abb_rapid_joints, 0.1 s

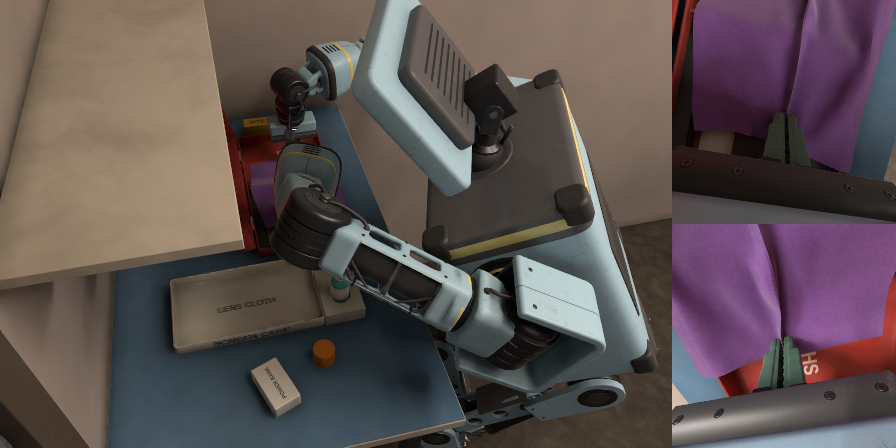R joints 126 58 -98 98 -89 85 -72, 535 -343 18, 1 0 -100, 93 37 1, 3. L joints 143 -5 -114 91 103 -45 24, 467 -158 38, 15 -35 -93, -93 -38 0, 2. Torso joints 328. Base. Camera 277 751 951, 9 -68 -72, -99 -14 1
T_ROB_R: MoveAbsJ [126.3,57.7,-97.7,97.9,-88.7,85.1,-71.7], vmax, fine, tool0;
T_ROB_R: g_MoveTo 2.9;
T_ROB_L: MoveAbsJ [143.4,-4.9,-114.0,90.5,103.1,-45.1,23.7], vmax, fine, tool0;
T_ROB_L: g_MoveTo 2.0;
Set_torso [327.6];
Set_base [0.0,0.0,0.0];

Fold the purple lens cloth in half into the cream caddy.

T_ROB_R: MoveAbsJ [126.3,57.6,-97.7,97.9,-88.7,85.0,-71.7], vmax, fine, tool0;
T_ROB_R: g_MoveTo 5.8;
T_ROB_L: MoveAbsJ [143.4,-4.9,-114.0,90.5,103.2,-45.3,23.6], vmax, fine, tool0;
T_ROB_L: g_MoveTo 0.0;
Set_base [0.0,-0.1,0.0];
